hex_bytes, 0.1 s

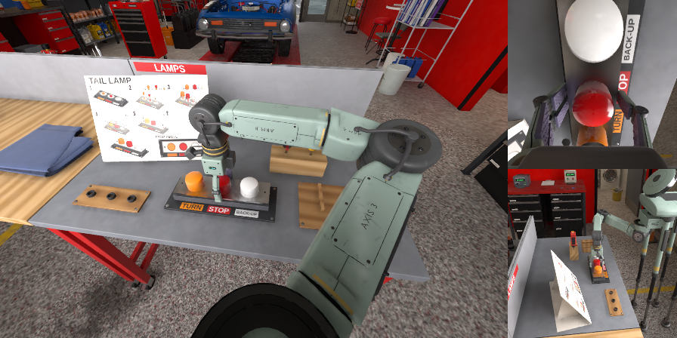R -97 461 385, 0 100 0, -14 0 -99, 81. Base. Head 8 45. Camera 509, 0 71 71, 100 0 0

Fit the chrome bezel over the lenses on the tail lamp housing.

80080080080080080040C800800800800800
